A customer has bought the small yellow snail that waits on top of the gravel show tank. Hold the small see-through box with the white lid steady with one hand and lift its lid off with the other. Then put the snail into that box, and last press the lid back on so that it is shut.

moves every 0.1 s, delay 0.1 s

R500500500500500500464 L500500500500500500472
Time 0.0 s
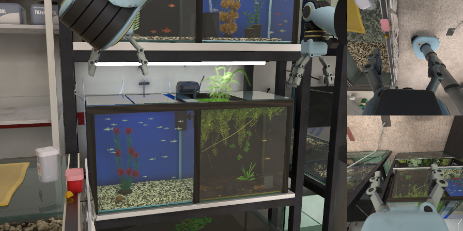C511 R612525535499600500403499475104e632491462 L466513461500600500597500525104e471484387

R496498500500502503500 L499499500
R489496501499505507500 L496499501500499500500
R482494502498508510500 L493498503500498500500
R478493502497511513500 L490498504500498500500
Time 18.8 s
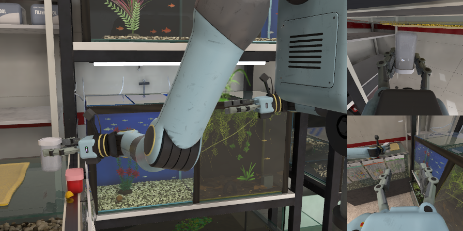C511 R547546544401511497497504600068e627530470 L413567490402512514485500401043e499542410

hold
L500504500
L500509500
L501511500
L501509500
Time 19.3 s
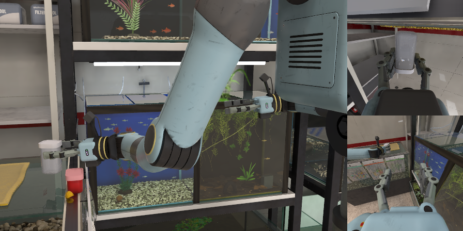C511 R547546544401511497497504600068e627530470 L413570490402512514486500401043e499542411

L500506499
L500504499500500500533
L500502499
hold
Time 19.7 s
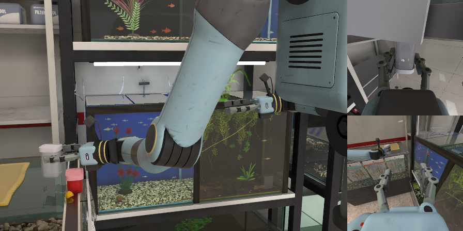C511 R547546544401511497497504600068e627530470 L413572490402512514485500401045e500542412

hold
hold
hold
L500498500
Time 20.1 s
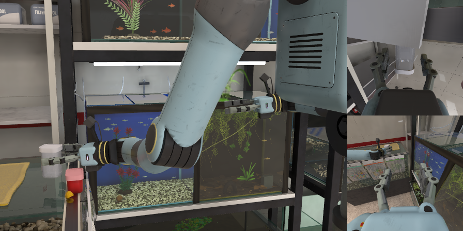C511 R547546544401511497497504600068e627530470 L413573490402512514485500401076e500542412

L501488500
L502475499
L503461499501498499500
L503455499503496497500
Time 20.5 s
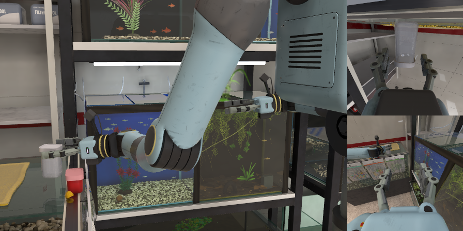C511 R547546544401511497497504600068e627530470 L413566490402513514486500401076e499542410

L502464499506493493500
L500477498508490490500
L499487499509488489500
L499491499509487488500
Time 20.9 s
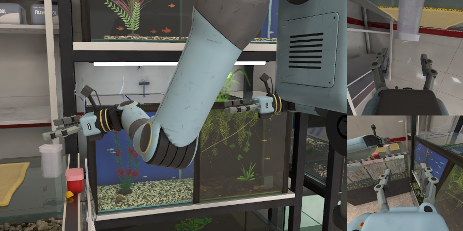C511 R547546544401511497497504600068e627530470 L414553489403523505497510401076e497541410

L499495499509487488500
L499497499509487488500
L499498499509488488500
L499499499509488488500
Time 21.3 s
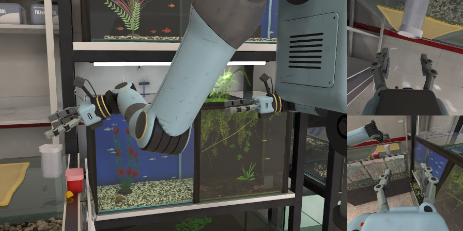C511 R547546544401511497497504600068e627530470 L413551489409540492518521404076e494537419

L499500499509488488500
L499500499509488488500
L499500499509488487500
L499500499509487487500
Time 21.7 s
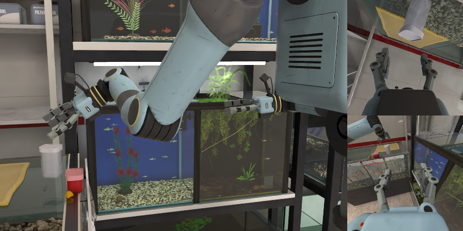C511 R547546544401511497497504600068e627530470 L413551489419556483538528412076e490531425

L500500500509487488500
L500500500509488488500
L500500500510488488500
L499499499510488488500
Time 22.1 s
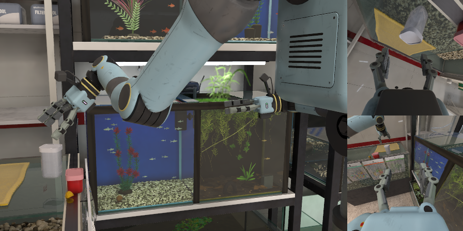C511 R547546544401511497497504600068e627530470 L413552489434572478558530425076e485525430

L499499500509488488500
L500500500509488487500
L500500500509488487500
L500499500509488488500
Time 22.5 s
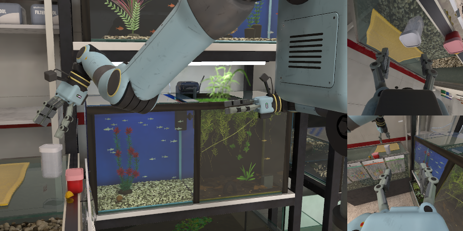C511 R547546544401511497497504600068e627530470 L413552489452585479576527440076e479518432

L500499501509488488500
L500499501510488488500
L500499501510488488500
L500499500509488488500
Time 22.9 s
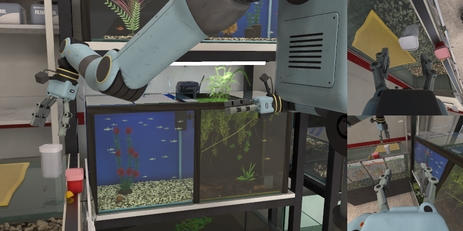C511 R547546544401511497497504600068e627530470 L412552489471594484589520458076e473511433

L500499501509488488500
L499499501509488488500
L500499501509489489500
L500498500507491491500
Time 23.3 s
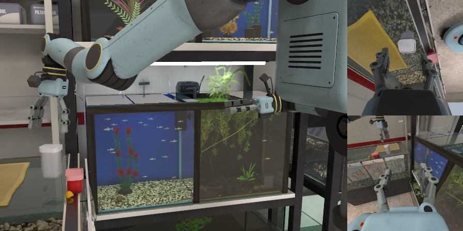C511 R547546544401511497497504600068e627530470 L412552490490599493597508476076e468506432

L500499500505493493500
L500499500503496496500
L500499501502498498500
hold
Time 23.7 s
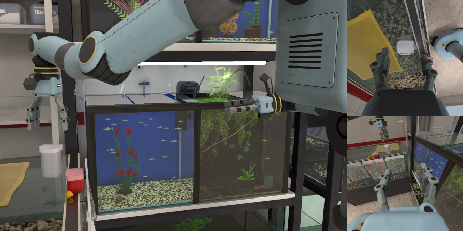C511 R547546544401511497497504600068e627530470 L412552490499600499599501485076e465502431

hold
hold
L501509500500498500496
L502519500500497500500
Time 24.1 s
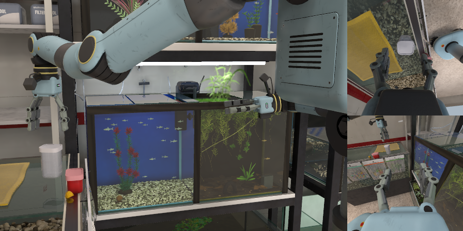C511 R547546544401511497497504600068e627530470 L412552490500600500599500486076e465502431

L502525500500497500500
L501524500
L501519500
L501512500
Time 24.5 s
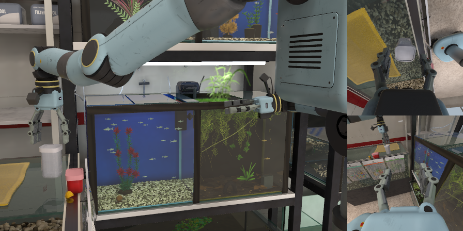C511 R547546544401512497497504600068e627530470 L413562490500600499599500489072e467504432

L500506500
hold
hold
L501498500500500500466
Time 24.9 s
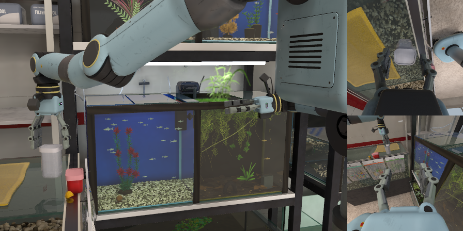C511 R547546544401511497497504600068e627530470 L413564491500600500599500489072e467504432

hold
hold
L500500499
hold
hold
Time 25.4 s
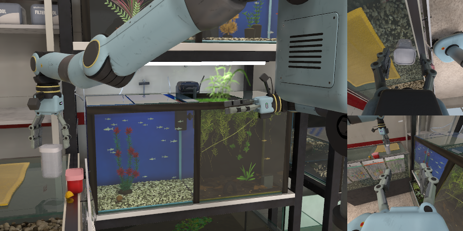C511 R547546544401511497497504600068e627530470 L413564491500600500599500489072e467504432

hold
hold
hold
hold
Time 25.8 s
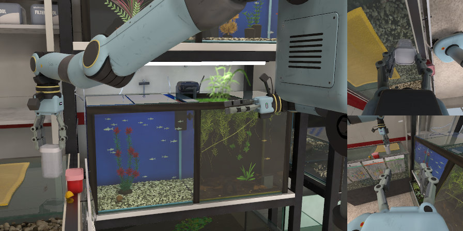C511 R547546544401511497497504600068e627530470 L413564490500600500599500489048e467504432

L500498500
L500490500
L501479501
L504468503
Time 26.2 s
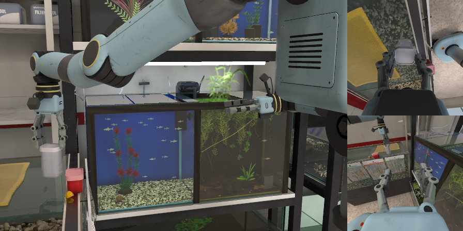C511 R547546544401511497497504600068e627530470 L413563491500600500599500489048e467504432

L509461507500499499500
L522467517500498498500
L534477528500498497500
L542488534499498496500
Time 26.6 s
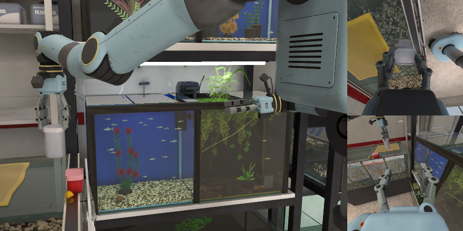C511 R547546544401511497497504600068e627530470 L417549494501600500600499490048e467503433

L544491535500498496500
L546494532500497497500
L546495530500497497500
L547495530499498497500
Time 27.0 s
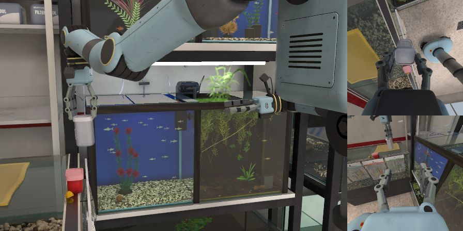C511 R547546544401511497497504600068e627530470 L435545508505600499600495494048e475502443

L547495530499499497500
L548495528499498498500
L548495526500498498500
L549495524500498498500
